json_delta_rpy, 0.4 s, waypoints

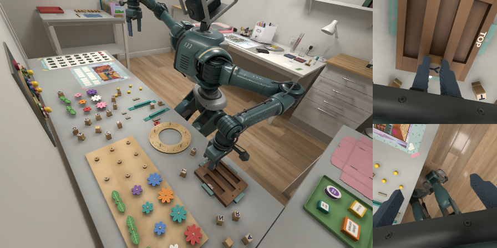R 331 -331 282, 0 -1 -100, -51 -86 1, 110. L 131 540 42, 0 0 -100, 93 38 0, 17. Base. Camera 423 861 598, -31 -68 -66, -94 30 13

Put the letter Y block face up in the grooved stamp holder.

{"right": {"position": {"x": -0.1, "y": 0.0, "z": 0.0}}, "left": {"position": {"x": 1.0, "y": -0.5, "z": -3.5}, "grip": 0.09}, "base": {"forward": -0.1, "left": 0.0, "turn_left": 0.0}}
